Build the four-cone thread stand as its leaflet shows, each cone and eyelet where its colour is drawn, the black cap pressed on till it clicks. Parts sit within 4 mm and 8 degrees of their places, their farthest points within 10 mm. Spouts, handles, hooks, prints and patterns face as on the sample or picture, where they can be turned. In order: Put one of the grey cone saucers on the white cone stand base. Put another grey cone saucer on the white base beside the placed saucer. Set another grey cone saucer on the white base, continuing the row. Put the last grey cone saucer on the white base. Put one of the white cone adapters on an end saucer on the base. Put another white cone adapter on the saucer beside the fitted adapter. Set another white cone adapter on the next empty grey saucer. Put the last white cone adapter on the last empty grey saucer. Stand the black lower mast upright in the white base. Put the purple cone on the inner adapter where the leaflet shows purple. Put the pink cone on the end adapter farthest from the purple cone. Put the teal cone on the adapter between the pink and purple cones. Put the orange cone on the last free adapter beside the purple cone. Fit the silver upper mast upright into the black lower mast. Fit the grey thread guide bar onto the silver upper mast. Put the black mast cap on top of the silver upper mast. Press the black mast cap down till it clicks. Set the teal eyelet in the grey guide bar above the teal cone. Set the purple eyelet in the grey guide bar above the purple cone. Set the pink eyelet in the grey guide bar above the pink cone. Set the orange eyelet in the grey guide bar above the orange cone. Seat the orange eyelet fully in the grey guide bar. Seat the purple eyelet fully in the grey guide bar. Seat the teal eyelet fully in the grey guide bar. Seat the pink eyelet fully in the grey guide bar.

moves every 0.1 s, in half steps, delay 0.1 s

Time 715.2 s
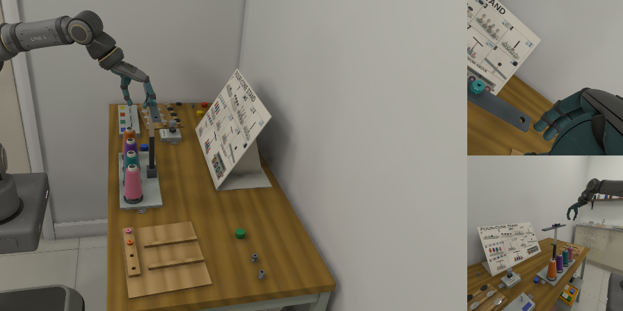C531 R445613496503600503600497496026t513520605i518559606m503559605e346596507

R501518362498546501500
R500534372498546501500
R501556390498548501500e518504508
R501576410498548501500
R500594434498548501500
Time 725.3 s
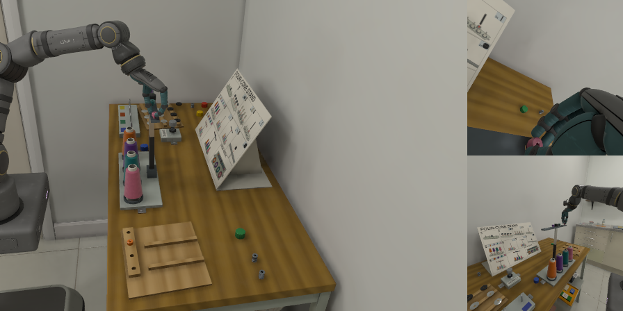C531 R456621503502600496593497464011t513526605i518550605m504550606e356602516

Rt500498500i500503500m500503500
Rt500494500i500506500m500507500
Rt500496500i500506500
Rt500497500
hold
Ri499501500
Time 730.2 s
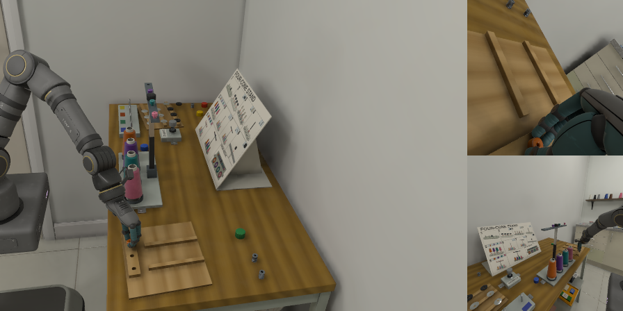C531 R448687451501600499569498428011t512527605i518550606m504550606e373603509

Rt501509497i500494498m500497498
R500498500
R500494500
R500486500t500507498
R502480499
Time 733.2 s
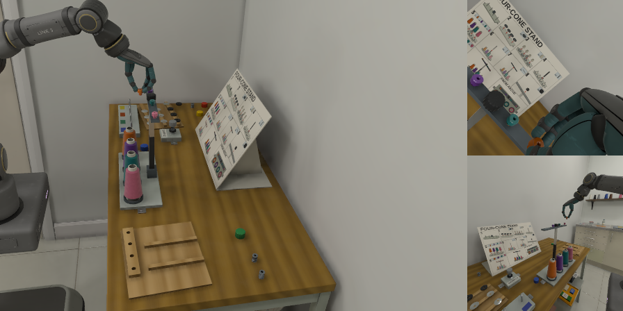C531 R444609516502600500596498530009t512528604i518549605m503550605e348595505

R492500642503468501500
R492502642503466501500
R493506639501466502500
R493518627500466500500
R496534608500466500500
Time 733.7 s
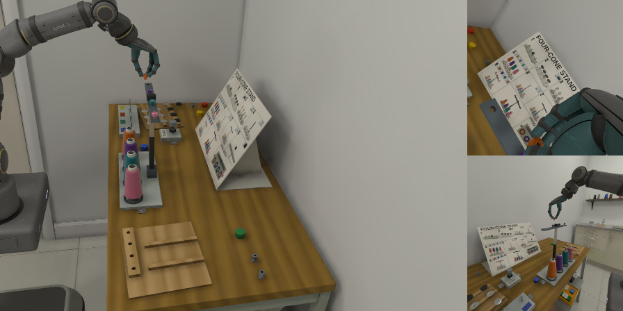C531 R442610546501600500586499551009t513528604i518549605m503549605e352597508

R497544577502472499500
R499544544502478499500
R500534521502486499500
hold
R500508500
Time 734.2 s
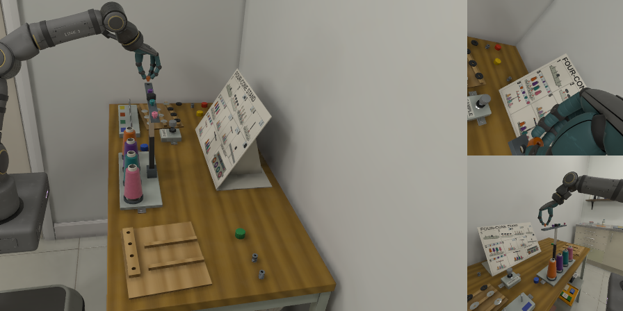C531 R442618559502600501576498565009t513528604i518549605m503549605e355598512

hold
hold
Rt500507498
hold
hold
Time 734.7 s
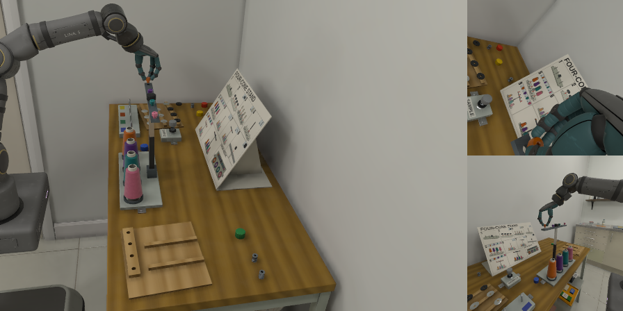C531 R441618559502600501575498566009t513528604i518549605m503549605e355598511

R503500498504500503500
R503502498506500503500
R503504498509500504500
R503504496508500502500
R503506496
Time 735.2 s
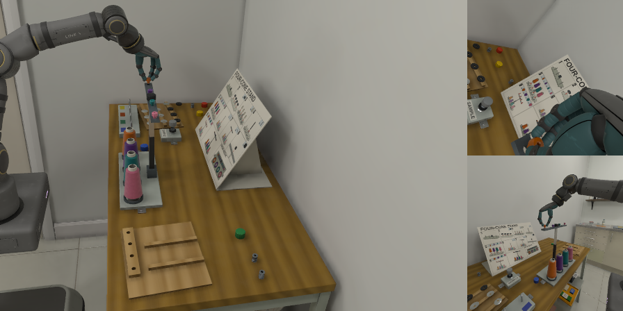C531 R442619559500600504575497566009t513528604i518549605m503549605e355598511

R503508496503500501500
R502508499
R502506499
R502504499
hold
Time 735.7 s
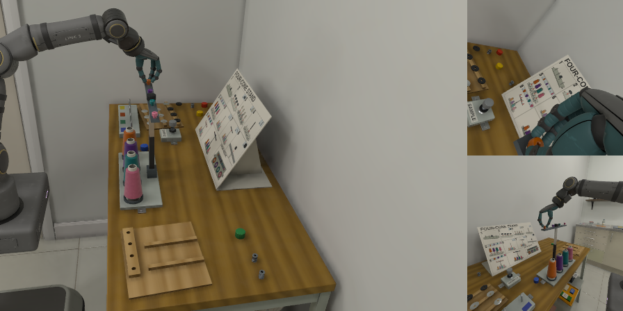C531 R442620559500600506575496566009t513528604i518549605m503549605e354597510

hold
hold
Rt500505499i499496499
Rt500502500i500499500m500499500
Rt500499500i500501500m500501500
Rt500499500i500501500m500502500
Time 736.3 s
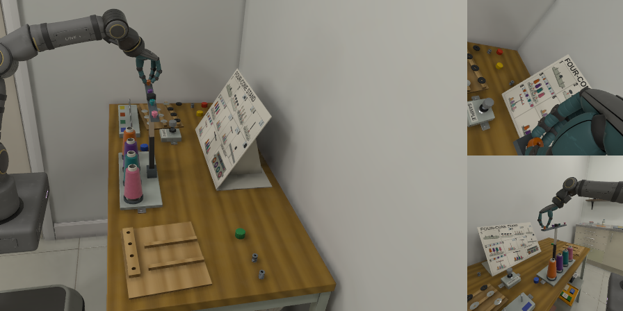C531 R442621559500600506575496566010t513527605i518549606m503550605e354597510

Rt500498500i500502500m500502500
Rt500498500i500503500m500503500
Rt500495500i500507500m500506500
hold
Rm500504500
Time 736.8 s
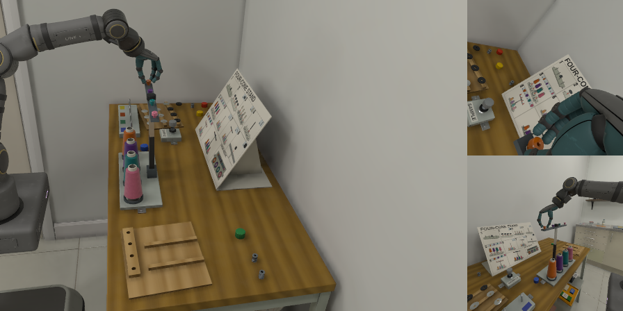C531 R442621559500600506575496566019t513523605i518555606m503555605e354597510

hold
Rm500501500
hold
R501498497t500498500i500502499m500502500
R501486497t500494500i500506499m500506500
R501470497i500506500
R502440499
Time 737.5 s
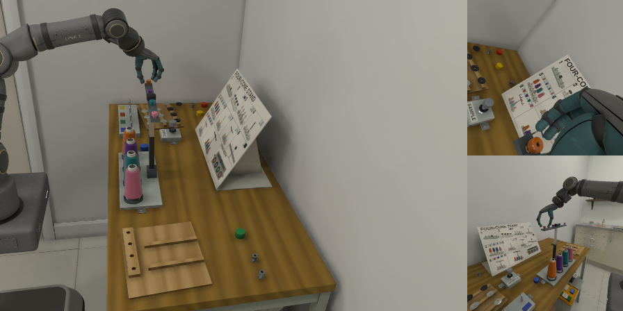C531 R442620559500600506575496566030t513518605i518561605m503561605e354597510

R502416499
R502408499
R501416497
R501446497
R501476497
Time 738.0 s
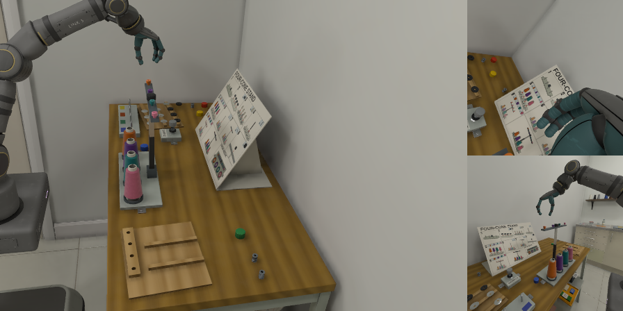C531 R442604559500600506575496566036t512515604i518564606m503563605e362599510

R502504499
R500520500e482500505
R502520499
R501512497
hold
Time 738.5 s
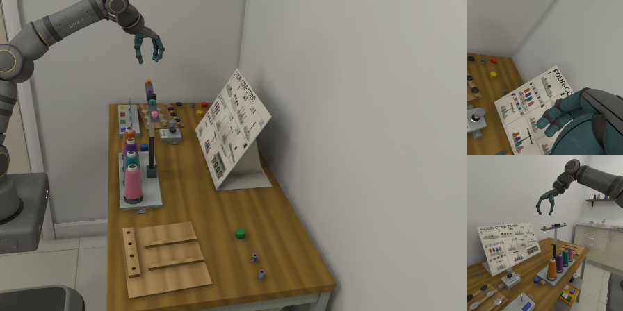C531 R442605559500600506575496566036t512515604i518564606m503563605e363600511

hold
hold
R502496499
R502488499e500488500
R502474499e498472501
R501456497e498456501
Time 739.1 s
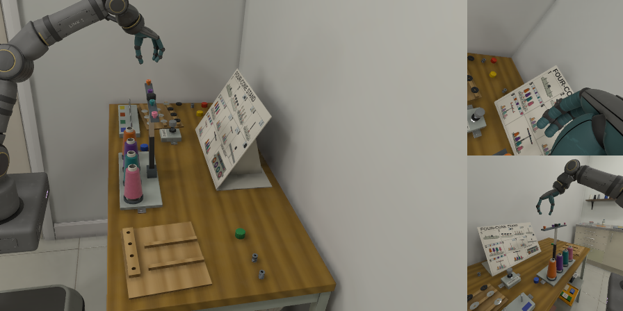C531 R442604559500600506575496566036t512515604i518564606m503563605e363600511

R501442497e504450500
R502434499e509450500
R502436499e509448500
R502440499e504446500
R501444497e500446500
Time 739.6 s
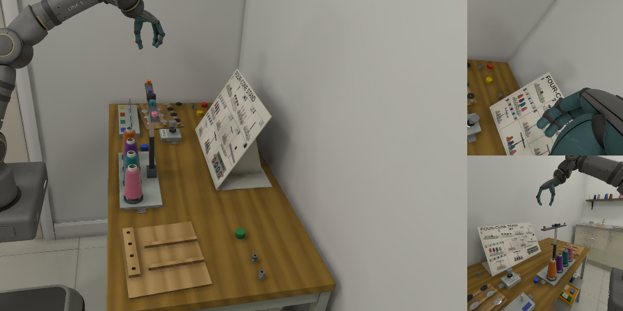C531 R442592559500600506575496566036t512515604i518564606m503563605e364590511

R501446497e500446500
R501446497e500448500
R502448499e500448500
R502450499e498448501
R502450499e498448501
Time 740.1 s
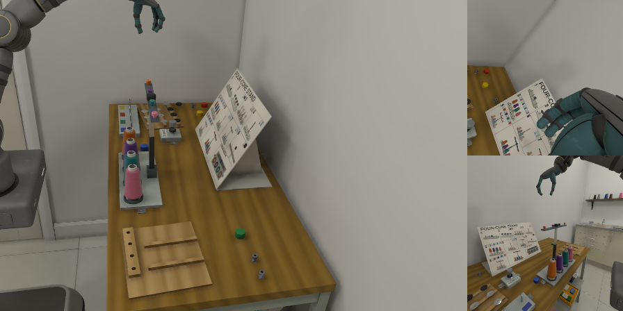C531 R442581559500600506575496566036t512515604i518564606m503563605e364579511

R501448497e498448501
R501448497e500448500
R501452497e496448500
R502464499e488448500
hold
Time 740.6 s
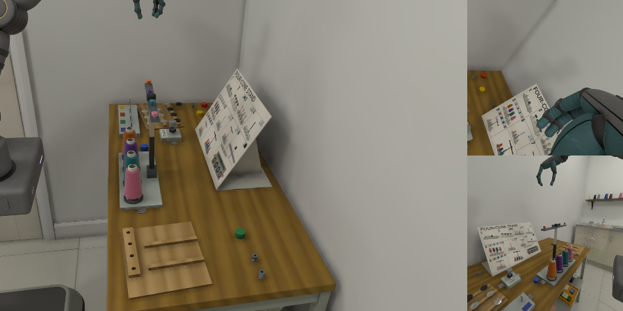C531 R442570559500600506575496566036t512515604i518564606m503563605e364568511

hold
R501498497
hold
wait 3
R502502499497498499500
R500508500493494499500
